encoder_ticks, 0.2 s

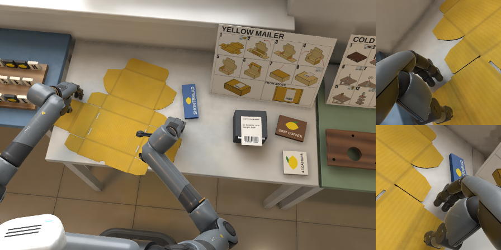R joints 16 27 -41 102 4 -79 63, 547 -136 28, -10 4 -99, 96 -25 -10, 49, tips 17 14 124, 27 79 125, 6 80 124, -16 81 121. L joints 27 36 -30 81 38 -59 12, 646 261 26, -10 3 -99, -96 26 11, 49, tips 17 -14 124, 27 -80 125, 6 -80 124, -16 -80 121. Torso joints 629. Base. Camera 88 -239 1298, 37 3 -93, 10 -99 1
2229,2357,1581,3206,2091,1149,2764,49,17,14,124,27,79,125,6,80,124,-16,81,121,2353,2459,1708,2969,2476,1377,2186,49,17,-14,124,27,-80,125,6,-80,124,-16,-80,121,629,0,0,2048

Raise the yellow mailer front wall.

2230,2357,1581,3206,2091,1149,2764,50,17,14,124,27,79,125,6,80,124,-16,80,121,2352,2458,1708,2967,2474,1383,2186,50,17,-14,124,27,-79,125,6,-80,124,-16,-80,121,629,0,0,2048
